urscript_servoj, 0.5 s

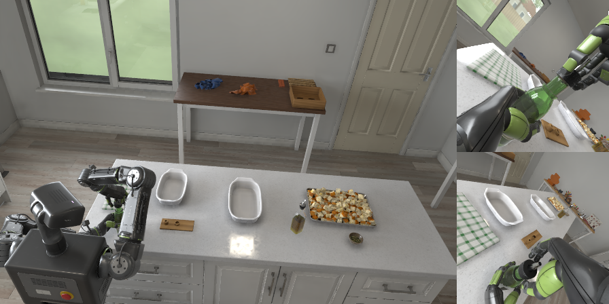R joints 129 4 -115 98 107 -98 146, 429 -45 193, 0 0 -100, 41 -91 0, 46, tips 15 16 124, 24 77 126, 6 76 125, -10 40 61, -22 40 55. L joints 58 33 -101 119 138 54 7, 433 -69 76, 26 -96 -8, -97 -26 -2, 17, tips 16 -33 122, 22 -70 124, 5 -60 124, -12 -66 121, -27 -81 108. Torso joints 447. Base. Camera -673 -598 1367, 81 4 -59, 9 -99 6
servoj([2.2546, 0.0672, -2.0095, 1.7039, 1.8737, -1.7186, 2.5395]) # right
rq_move(134) # right
set_thumb([0.015, 0.016, 0.124]) # right
set_index([0.024, 0.077, 0.126]) # right
set_middle([0.006, 0.076, 0.125]) # right
set_ring([-0.010, 0.040, 0.061]) # right
set_little([-0.022, 0.040, 0.055]) # right
servoj([1.0112, 0.5833, -1.7648, 2.0689, 2.4094, 0.9376, 0.1254]) # left
rq_move(211) # left
set_thumb([0.016, -0.033, 0.122]) # left
set_index([0.022, -0.070, 0.124]) # left
set_middle([0.005, -0.060, 0.124]) # left
set_ring([-0.012, -0.066, 0.121]) # left
set_little([-0.027, -0.081, 0.108]) # left
set_torso([0.447])
set_base([0.000, 0.000, 0.0000])

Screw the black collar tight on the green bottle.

servoj([2.2726, 0.3648, -1.9537, 2.0635, 1.4621, -1.3423, 1.8620]) # right
rq_move(138) # right
set_thumb([0.015, 0.017, 0.124]) # right
set_ring([-0.010, 0.040, 0.065]) # right
set_little([-0.021, 0.039, 0.059]) # right
servoj([1.0138, 0.5837, -1.7650, 2.0708, 2.4174, 0.9378, 0.1216]) # left
rq_move(250) # left
set_thumb([0.017, -0.056, 0.114]) # left
set_index([0.021, -0.061, 0.123]) # left
set_middle([0.005, -0.053, 0.122]) # left
set_ring([-0.012, -0.061, 0.119]) # left
set_little([-0.026, -0.080, 0.109]) # left
set_base([0.000, 0.000, -0.0001])
